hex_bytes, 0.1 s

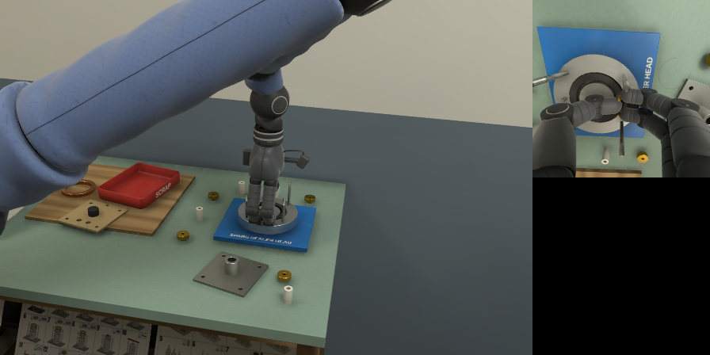R 18 577 1012, 0 100 1, -20 1 -98, 0, tips 0 -11 157, 15 8 159, -15 8 159. Base. Camera 620, 2 43 90, 100 -4 0

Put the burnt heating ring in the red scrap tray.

7FD7F57C5800800800FFF8008008008008008008007FE7F3800800800
